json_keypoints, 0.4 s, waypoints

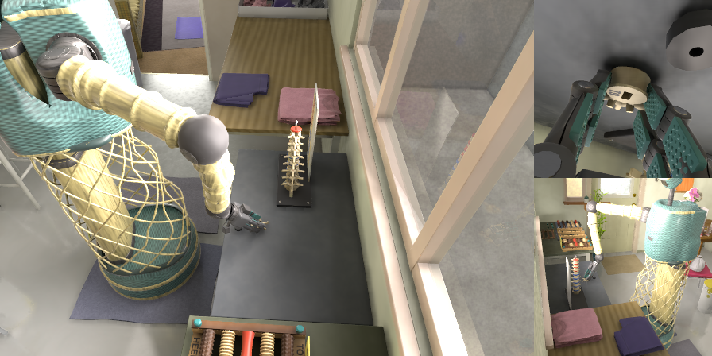R 581 -393 32, 63 13 -77, -20 98 0, 36. Base. Camera 462 -1223 1171, 13 68 -72, 98 -19 0
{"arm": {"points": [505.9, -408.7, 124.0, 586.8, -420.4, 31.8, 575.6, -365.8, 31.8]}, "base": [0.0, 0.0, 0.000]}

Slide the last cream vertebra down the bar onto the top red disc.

{"arm": {"points": [563.5, -403.1, 253.9, 633.8, -444.3, 162.1, 644.3, -393.7, 161.9]}, "base": [0.1, 0.0, 0.000]}
